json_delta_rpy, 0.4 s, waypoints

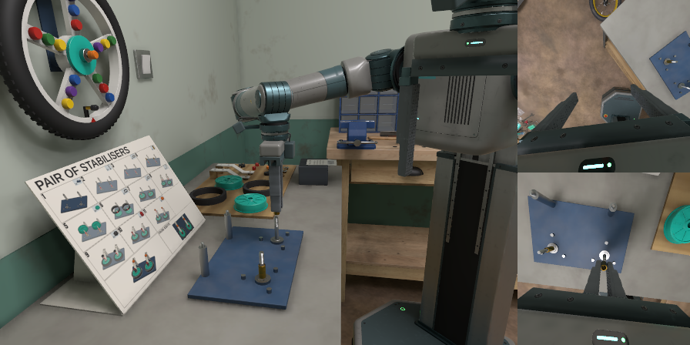R 548 -139 115, 0 0 -100, -70 -72 0, 14. L 563 301 304, 0 0 -100, 26 -97 0, 128. Base. Camera 978 519 442, -48 -83 -29, -86 51 -4

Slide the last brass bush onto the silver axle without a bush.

{"right": {"position": {"x": -0.3, "y": -1.8, "z": -1.2}, "rotation": {"roll": 0.0, "pitch": 0.2, "yaw": -0.6}, "grip": 0.06}, "left": {"position": {"x": 0.1, "y": 0.1, "z": -0.1}, "rotation": {"roll": 0.1, "pitch": 0.0, "yaw": 0.0}}, "base": {"forward": 0.2, "left": -0.1, "turn_left": 0.0}}
